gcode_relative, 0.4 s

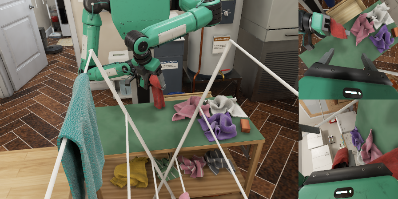R 518 62 989, 68 69 -24, -21 -12 -97, 4. L 594 10 1067, -31 29 -91, 71 71 -1, 90. Base. Camera 1498 -81 1531, -85 7 -53, 10 99 -4

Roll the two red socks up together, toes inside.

T1 G91 G1 X-0.7 Y-0.9 Z-2.0 A-20.0 B-12.6 C8.9 S0.5
T2 G91 G1 X0.0 Y-0.3 Z0.0
